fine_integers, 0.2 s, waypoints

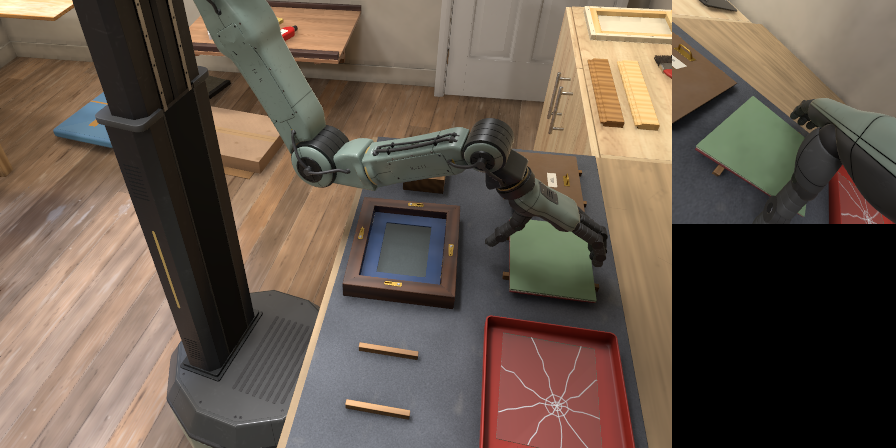R 721 -20 57, 3 -3 -100, 98 20 2, 115, tips 20 -35 135, 27 146 135, 5 146 136, -16 147 131. Base. Camera 691 -870 831, -31 68 -67, 92 38 -4
72135,-2003,5707,19602,24044,-58,11520,1979,-3513,13493,2736,14602,13461,500,14625,13571,-1634,14681,13092,0,0,0

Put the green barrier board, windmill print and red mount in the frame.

73730,-220,4394,19604,24052,-194,11520,1984,-3533,13483,2727,14541,13525,468,14556,13636,-1628,14683,13086,19,0,-4
